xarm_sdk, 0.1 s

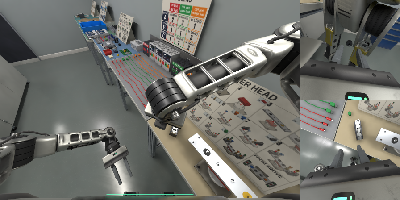R 313 -58 1021, 31 -14 -94, -42 -91 0, 42. L 153 110 800, -81 -51 -28, -53 85 0, 39. Base. Head 0 49. Camera 118 0 1359, 66 0 -75, 0 -100 0
right.set_servo_cartesian([312.7, -57.6, 1021.2, -179.7, -20.0, -25.0])
right.set_gripper_position(325)
left.set_servo_cartesian([152.8, 110.5, 799.7, -179.9, -74.0, -148.0])
left.set_gripper_position(304)
base.move(0.0, 0.0, 0.0)
head.move(0.0, 48.8)

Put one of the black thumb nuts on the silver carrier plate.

left.set_servo_cartesian([148.2, 107.6, 797.8, -179.9, -74.0, -147.3])
head.move(0.0, 48.7)
